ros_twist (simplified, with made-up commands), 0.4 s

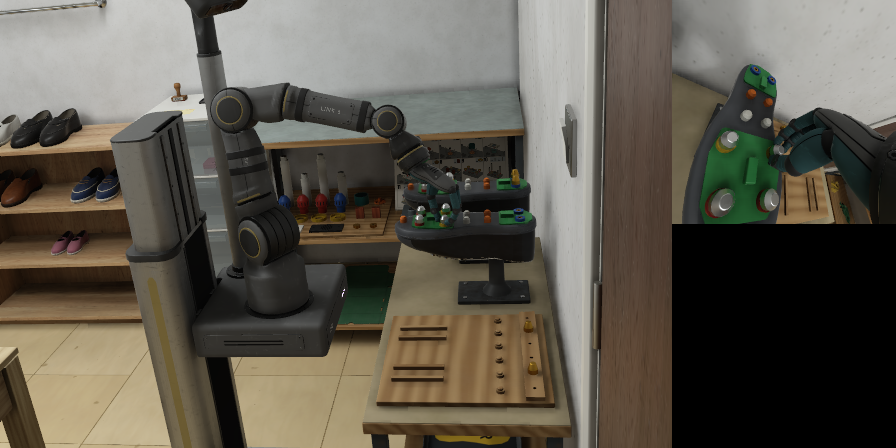R 420 3 189, -1 1 -100, 87 -49 -1, 12, tips 12 28 104, 20 52 105, 5 51 106. Base. Camera 515 -1448 790, -20 90 -38, 98 17 -11

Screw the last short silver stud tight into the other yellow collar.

twist: {linear: {x: 0.001, y: 0.001, z: -0.002}, angular: {x: -0.01, y: -0.01, z: -1.38}}
gripper: {position: 0.000}
thumb: {thumb_x: 0.000, thumb_y: 0.000, thumb_z: 0.000}
index: {index_x: 0.000, index_y: 0.000, index_z: 0.000}
middle: {middle_x: 0.000, middle_y: 0.000, middle_z: 0.000}
cmd_vel: {linear: {x: 0.000, y: 0.000}, angular: {z: 0.000}}
